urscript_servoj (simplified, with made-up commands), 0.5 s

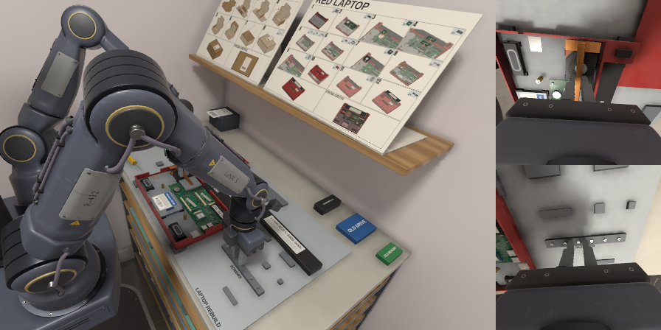R joints 2 26 -10 110 -23 43 6, 422 -288 41, 0 0 -100, 0 -100 0, 17. L joints -20 37 -4 103 -23 48 124, 447 100 50, 0 0 -100, 100 0 0, 11. Torso joints 457. Base. Camera 134 -632 620, 53 64 -55, 81 -58 10
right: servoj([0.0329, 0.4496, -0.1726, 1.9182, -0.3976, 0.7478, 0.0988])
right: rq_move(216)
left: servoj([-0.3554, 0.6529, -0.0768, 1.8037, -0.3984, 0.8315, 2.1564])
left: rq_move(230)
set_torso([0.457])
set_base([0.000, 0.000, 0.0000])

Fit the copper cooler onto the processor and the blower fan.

left: servoj([-0.3510, 0.6690, -0.0822, 1.8086, -0.4023, 0.8084, 2.1574])
left: rq_move(255)
set_base([0.000, 0.000, -0.0001])
